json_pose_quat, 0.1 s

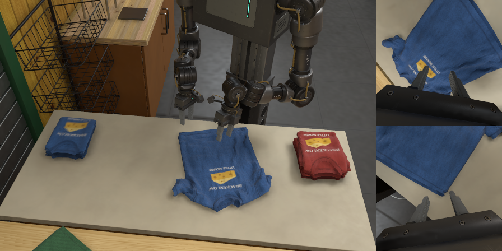R 332 -62 98, 16 10 -98, 99 1 16, 50. L 351 142 132, 22 1 -97, -96 18 -22, 50. Base. Camera 1289 663 1205, -58 -43 -69, -59 80 0
{"right": {"position": [0.332, -0.062, 0.098], "rotation": [0.021, 0.699, 0.709, 0.094], "gripper": 0.050}, "left": {"position": [0.351, 0.142, 0.132], "rotation": [0.089, -0.635, 0.765, -0.068], "gripper": 0.050}, "base": [0.000, 0.000, 0.000]}

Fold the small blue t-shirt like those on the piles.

{"right": {"position": [0.329, -0.056, 0.096], "rotation": [0.009, 0.748, 0.658, 0.086]}, "left": {"position": [0.389, 0.153, 0.132], "rotation": [0.087, -0.593, 0.799, -0.046]}}
